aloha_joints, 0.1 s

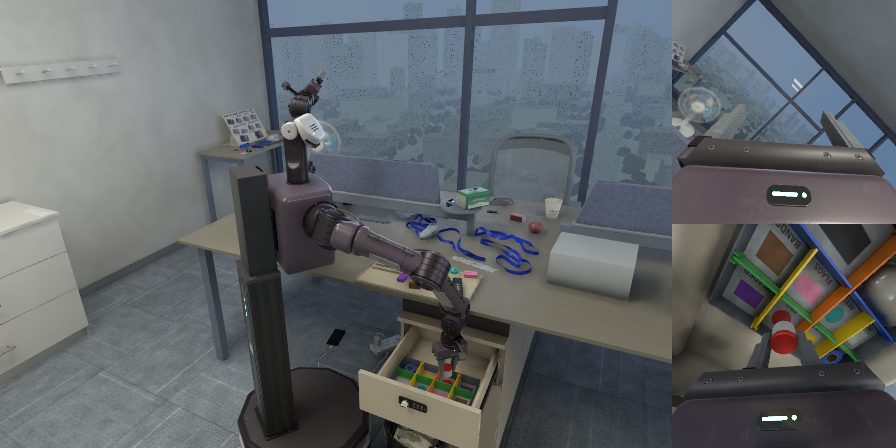R joints 69 48 -120 76 -37 2 40, 445 -303 74, 3 14 -99, -99 15 0, 36. L joints 78 57 0 133 -2 -108 56, 295 441 999, 56 77 30, 46 -60 65, 110. Torso joints 595. Base. Camera -390 -1376 1179, 35 86 -38, 92 -40 -5
[1.358, 0.999, -0.007, 2.321, -0.034, -1.891, 0.983, 1.00, 1.198, 0.830, -2.096, 1.330, -0.641, 0.034, 0.691, 0.33, 0.595, 0.000, 0.000, 0.000]

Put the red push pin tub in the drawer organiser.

[1.358, 1.000, -0.008, 2.320, -0.034, -1.890, 0.984, 1.00, 1.183, 0.816, -2.094, 1.309, -0.632, 0.037, 0.690, 0.31, 0.595, 0.000, 0.000, 0.000]
